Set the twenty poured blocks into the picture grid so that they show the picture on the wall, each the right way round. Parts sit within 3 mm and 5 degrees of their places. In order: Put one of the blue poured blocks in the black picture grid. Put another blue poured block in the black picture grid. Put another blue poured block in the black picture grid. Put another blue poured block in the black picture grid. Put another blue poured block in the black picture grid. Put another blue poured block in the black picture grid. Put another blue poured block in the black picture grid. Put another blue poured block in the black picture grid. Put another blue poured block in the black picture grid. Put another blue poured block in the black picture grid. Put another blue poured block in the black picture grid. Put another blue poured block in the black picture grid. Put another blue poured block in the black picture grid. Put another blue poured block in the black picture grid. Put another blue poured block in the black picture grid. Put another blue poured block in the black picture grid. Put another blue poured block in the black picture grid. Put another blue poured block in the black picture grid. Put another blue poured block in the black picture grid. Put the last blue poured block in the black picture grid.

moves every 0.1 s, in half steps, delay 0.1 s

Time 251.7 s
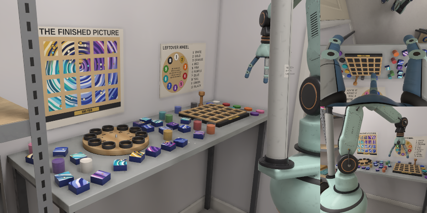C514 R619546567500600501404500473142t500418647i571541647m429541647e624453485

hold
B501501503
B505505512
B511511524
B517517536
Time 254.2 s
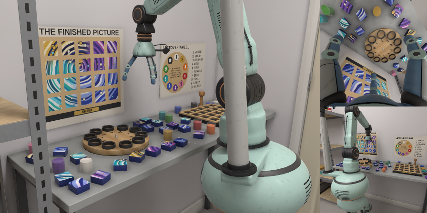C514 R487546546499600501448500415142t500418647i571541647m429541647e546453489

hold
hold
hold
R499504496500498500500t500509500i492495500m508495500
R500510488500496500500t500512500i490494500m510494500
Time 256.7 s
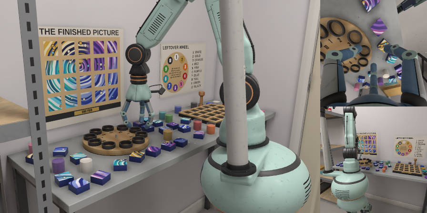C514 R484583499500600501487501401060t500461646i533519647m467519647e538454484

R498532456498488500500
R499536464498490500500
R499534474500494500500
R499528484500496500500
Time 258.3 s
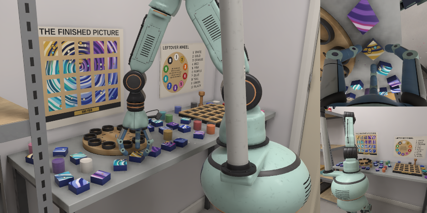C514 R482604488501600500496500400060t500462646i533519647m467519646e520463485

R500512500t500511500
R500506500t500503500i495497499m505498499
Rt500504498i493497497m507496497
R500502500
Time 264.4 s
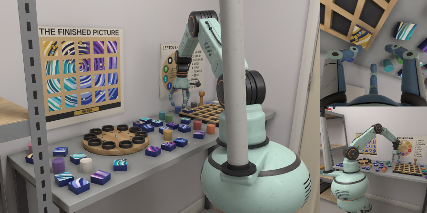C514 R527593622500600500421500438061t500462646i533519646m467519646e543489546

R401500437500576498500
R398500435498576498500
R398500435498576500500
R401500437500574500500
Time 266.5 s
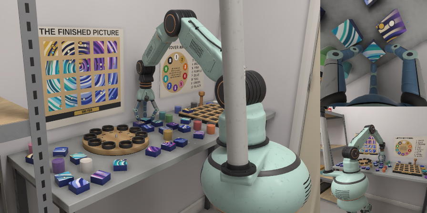C514 R486604599500600500409500540052t500466646i530517646m471517646e522492537

Rt500502500i496498499m504497499
Rt500503498i494497497m507497497
Rt500503499
Ri494498498
R500498500
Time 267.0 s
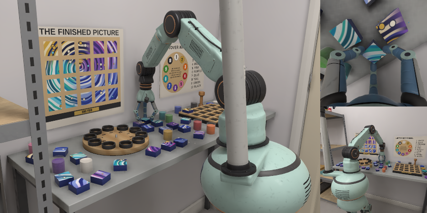C514 R486605599500600500409500540049t500468646i529516646m472516646e521492538

R500484500
R500464502t500503499
R511442504500502500500
R528430507
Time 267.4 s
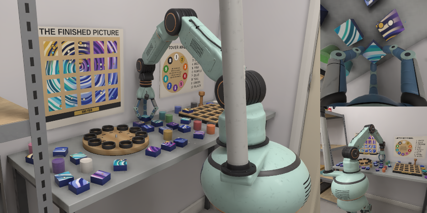C514 R487598599500600500409500541049t500468646i529516646m472516646e523488536

R554446514500502500500
R577472520500502500500
R597490527500502500500
R609496530500504500500
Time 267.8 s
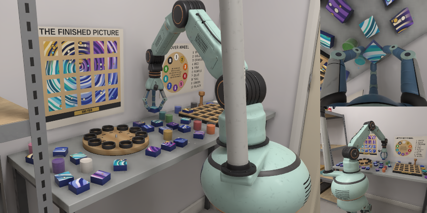C514 R502590603500600500409499542049t500468646i529516646m472516646e532482535

R615500529
R615500529500504498500
R616500531500504498500
R614500532500504500500
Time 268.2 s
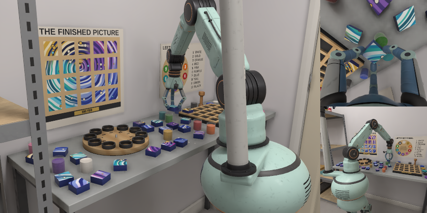C514 R528590610500600500411500545049t500468646i529516646m472516646e543480538

R614500532
R616500531500504498500
R613500530
R613502530500504498500
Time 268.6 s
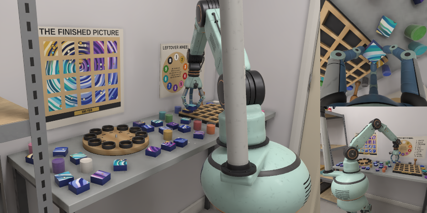C514 R553590616500600499412500547049t500468646i529516646m472516646e554482543

R603510528
R588522522502502500500
R560526515502502500500i493499499m506498499
R537524511
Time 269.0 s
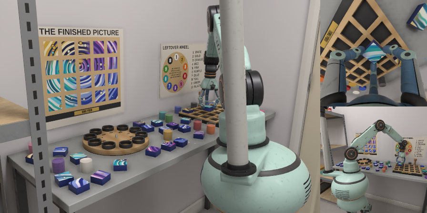C514 R572594621499600500413500549049t500468646i529516646m472516646e563486548

R517516505
Rm507497498
hold
hold
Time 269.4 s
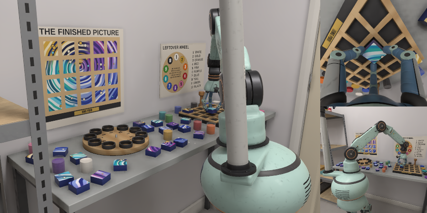C514 R574596622500600500413500549049t500468646i528517646m471516646e564488549

R500506498500504500500t500506498i490496497m511495496
R502512498500506500500t500510497i485493495m516492494
R502514498m516492494
R500514498500502500500i484493495
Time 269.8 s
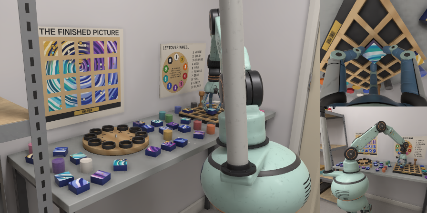C514 R574598622500600500414500551047t500470646i528516646m472516646e564488549

R500514500t500509497
R500512500t500504498i488495496m512497496
R500510500t500499500i496499499m503501500
R500510500t500497501i501501500m498503501
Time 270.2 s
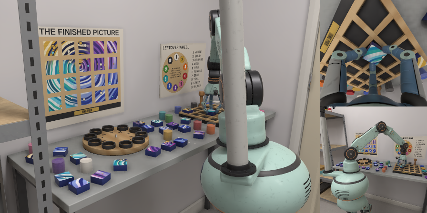C514 R574600621500600500414500552043t500473644i528515646m473512645e565489550

Rt500495501i502503500m496504501
Rt500495501i502503500
hold
hold
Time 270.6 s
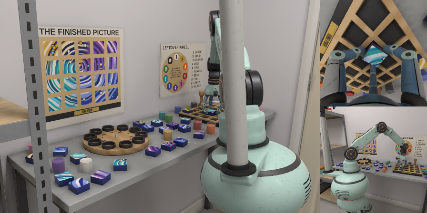C514 R574601621500600500414500552052t500468645i531518646m470516646e564490550

R500500502t500498500m500501500
R500498502t500497501m499502501
R500484500
R500466500500502500500t500504501i495497501m504499501
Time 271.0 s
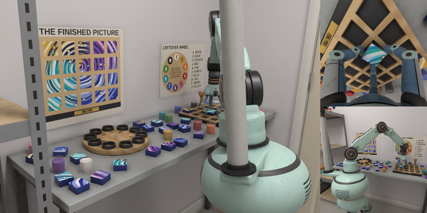C514 R574599622500600500414500552055t500465646i531518646m469517646e564489550

R502450502500510500500t500511500i490494500m510495500
R503448504500524500500t500512500i490494500m511494500
R507464507500546500500t500512500i489494500m511494500
R510486508498564498500t500511500i490494500m511494500
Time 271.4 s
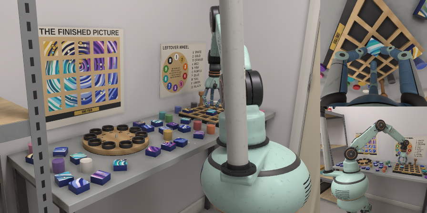C514 R575590622500600501422499563034t500476646i522513647m478513647e564485547

R510498512498572498500t500503499i496498498m504498498
R510502510500572500500t500504500i496498500m504498500
R510500508502556500500t500502499i497498498m503498498
R505500503500534500500t500506498i493496497m507496497
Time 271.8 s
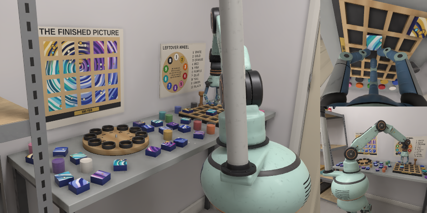C514 R577589624500600500467500594017t500484646i515509646m485509646e566487548

R502500502500516500500t500501500i499500500m501499500
Rt500502499i497498499m503498499
Rt500498501i502501501m498501501
Rt500502499i497498499m503498499
Rt500499501i501501501m499500501
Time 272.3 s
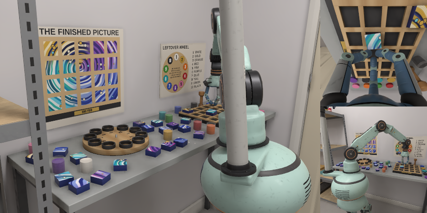C514 R578589625500600500473500596010t500486645i511507645m489506645e566487548

Rt500503499i497498499m503498499
Rt500503499i497498498m504498498
Rt500499500i501500500m500500501
Rt500497502i503502503m496502503
Ri504502503m496503503
hold
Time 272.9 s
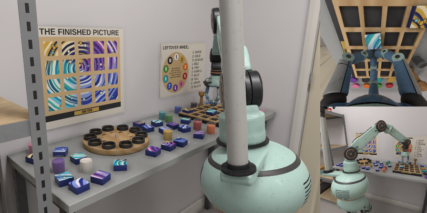C514 R577589625500600500473500596011t500486646i512507646m489506646e566487548

R498500500m499501500
R494500501500508500500
R486500503500518500500
R475500507500532500500
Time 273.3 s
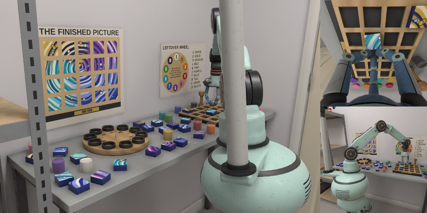C514 R577589625500600500477500597014t500485647i513507646m487508647e565487548

R465500509500544500500
R461500509500550498500
R463502509500550498500
R473504507500538500500
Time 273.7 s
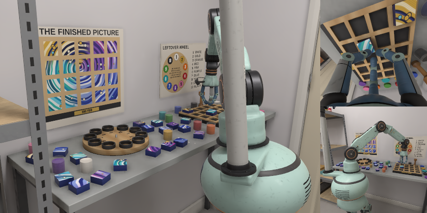C514 R570589626500600500505500600014t500485647i513507646m487508647e563488549

R483508505500522502500
R492514501500510502500
R498518500500504500500
R500522500
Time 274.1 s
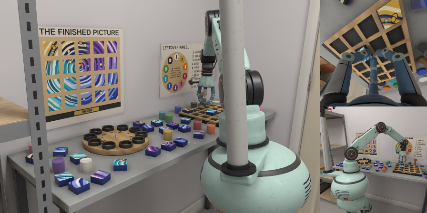C514 R566592627500600500525500597014t500485647i513507646m487508647e561490550

R500524500
R500522500
R500516500
R504508497
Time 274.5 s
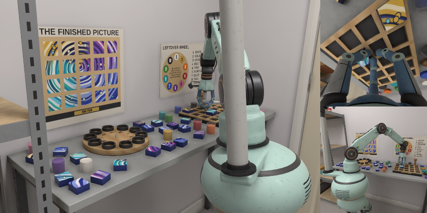C514 R566596628500600500525500597014t500485647i513507646m487508647e561492552

R507502493
R507498493
R507498495
R504500497
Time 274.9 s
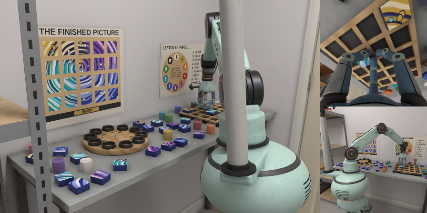C514 R567597626500600500525500597014t500485647i513507646m487508647e561491551

hold
R496494503
R493488505
R497478505
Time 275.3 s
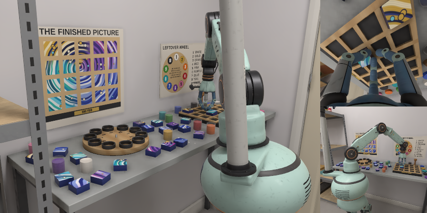C514 R567596626500600500525500597014t500485647i513507646m487508647e561491551

R509470496
R549470481
R582476470
R563488478
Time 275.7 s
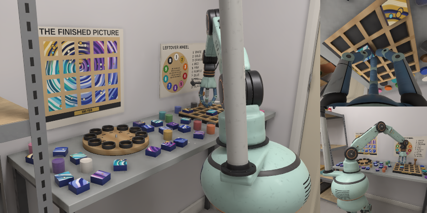C514 R573590624500600500525500597014t500485647i513507646m487508647e565486547

R523496492
R500502500
hold
hold
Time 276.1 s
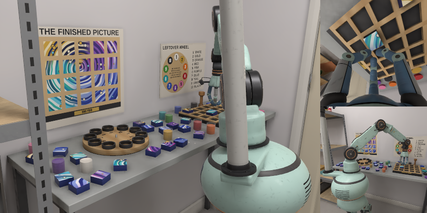C514 R579589622500600500525500597014t500485647i513507646m487508647e566485547

hold
R500500500
R502500500
R502500500
hold
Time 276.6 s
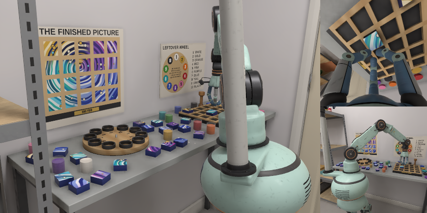C514 R579589622500600500525500597014t500485647i513507646m487508647e567485547

hold
R501500504500492500500
R501500508500482500500
R505500513500468500500
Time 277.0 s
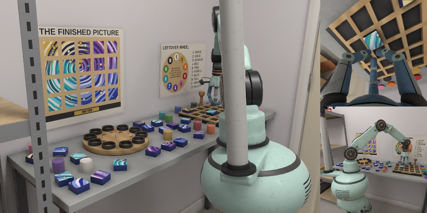C514 R579589623500600500519500598014t500485647i513507646m487508647e567486547

R508500519500454500500
R508500521500450502500
R506500519500450502500
R505504515500462500500
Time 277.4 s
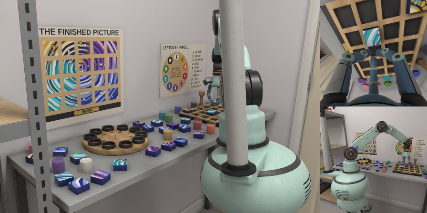C514 R581589627500600500484500599014t500485647i513507646m487508647e568489550

R504508509500476500500
R501512504
R500516502
R500522500
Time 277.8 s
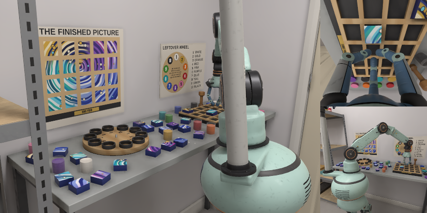C514 R581592628500600500473500596014t500485647i513507646m487508647e568492551

R500524500
R500522500
R498516498
R495508497
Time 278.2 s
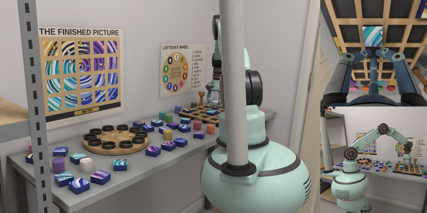C514 R581596628500600500473500596014t500485647i513507646m487508647e569494553

R493502493
R492498491
R492498491
hold
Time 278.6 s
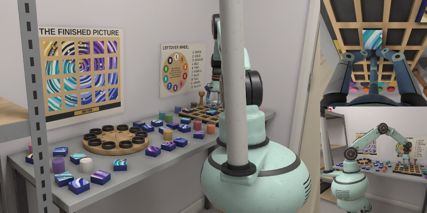C514 R580596627500600500473500596014t500485647i513507646m487508647e568492552

hold
R503496504
R505488507
R505476503
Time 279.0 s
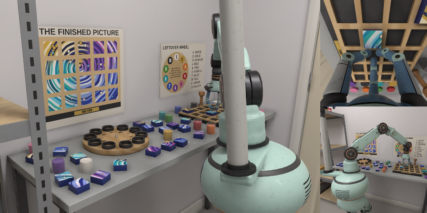C514 R580595627500600500473500596014t500485647i513507646m487508647e568492552

R500470498
R492472489
R485480483
R489490486
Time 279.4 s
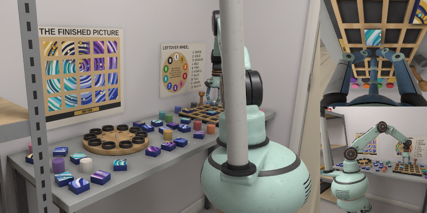C514 R578590625500600500473500596014t500485647i513507646m487508647e567488549

R495496495
hold
hold
R491500496500502500500t500494500i505503500m495503500
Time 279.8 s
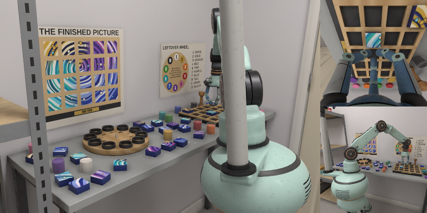C514 R578589625500600500473500596014t500485647i513507646m487508647e566487548

R479500486500506500500t500482500i515509500m484509500
R458500473500512500500t500478500i520512500m480511500
R440500462500518498500t500483500
R426500453500522498500m491505500
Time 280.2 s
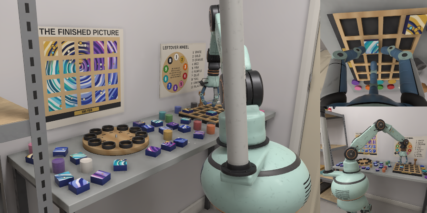C514 R569589620500600500482500598054t500464647i530517647m470517647e562483545

R417498446500524500500
R412498443500524500500
R414502445498524500500
R421512450498524500500
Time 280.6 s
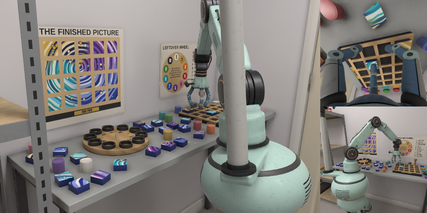C514 R551589608501600500500500600061t500462647i534519647m467519647e552476537

R433520458500520500500
R452524470500514502500
R470524483498510502500
R488516492
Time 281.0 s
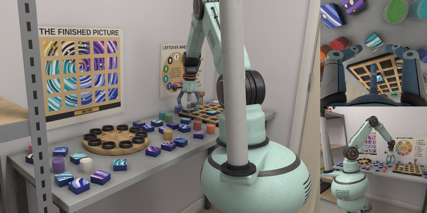C514 R540594601500600500512500599061t500461647i534520647m467519647e547476535

R498506498
hold
hold
R496518503
R495538505
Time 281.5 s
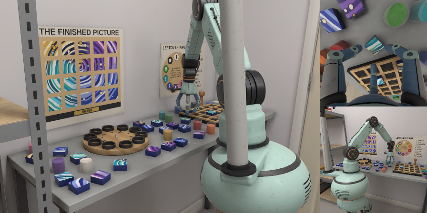C514 R539595601500600500512500599061t500461647i534520647m467519647e547477536

R496544503
R500538502502500500500t500507500i495497500m505497500
R502526500t500502500i498499500m502499500
R500512500t500506499i494496499m507496499
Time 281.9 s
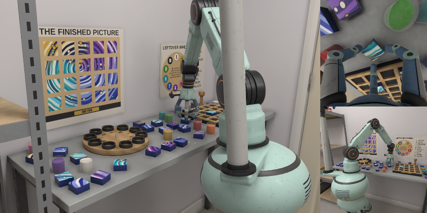C514 R539604601500600500512500599056t500465647i532518647m469518647e546481540

R500504498t500506500i496498500m504497500
R500502500t500505500i496498500m504498500
Rt500501500i499499500m501499500
Rt500503498i494497498m506497498
